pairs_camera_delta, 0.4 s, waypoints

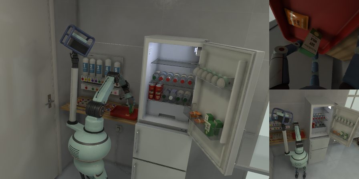R -28 178 2143, 34 94 0, 49 -17 86, 96, tips 0 -44 148, 97 56 127, -8 10 148. Base. Camera 925, 7 -95 -31

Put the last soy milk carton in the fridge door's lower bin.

position x=+4 y=-110 z=-57 rotation rx=+0.7 ry=-8.1 rz=-3.3 grip=-14 thumb thumb_x=+0 thumb_y=+12 thumb_z=-2 index index_x=+0 index_y=+0 index_z=+0 middle middle_x=+4 middle_y=-12 middle_z=-5 | base forward=+0 left=+0 turn_left=+0.0
